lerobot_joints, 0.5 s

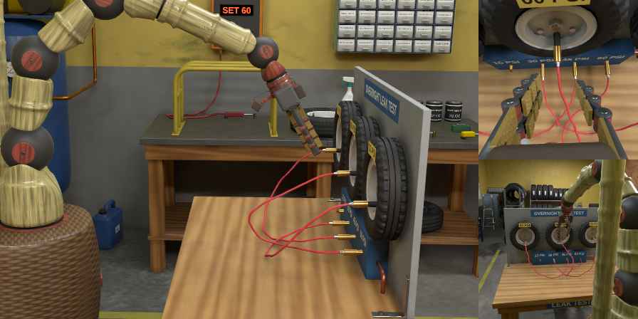R joints 10 8 30 76 -7 36 14, 751 -154 282, 47 -17 -87, -34 -94 0, 50. Torso joints 74. Camera 17 -1687 657, 32 92 -24, 95 -32 1
{"j1.pos": 10.4, "j2.pos": 8.1, "j3.pos": 30.1, "j4.pos": 76.1, "j5.pos": -7.5, "j6.pos": 36.3, "j7.pos": 14.2, "grip.pos": 38, "t1.pos": 74.1}

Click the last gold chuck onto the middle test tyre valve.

{"j1.pos": 9.2, "j2.pos": -1.8, "j3.pos": 33.9, "j4.pos": 85.2, "j5.pos": -12.6, "j6.pos": 28.3, "j7.pos": 19.8, "grip.pos": 38, "t1.pos": 74.1}
